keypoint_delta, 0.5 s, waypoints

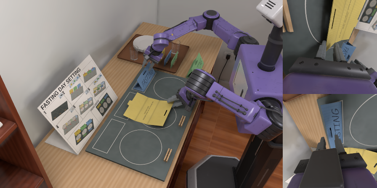R 34 966 1240, -33 93 15, 86 36 -37, 32. L 165 1043 1023, -66 69 28, -64 -72 27, 26. Base. Camera 1094, 0 69 72, 100 0 0

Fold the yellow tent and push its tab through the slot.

R500500500 L490480505500500498500500498 B500500499
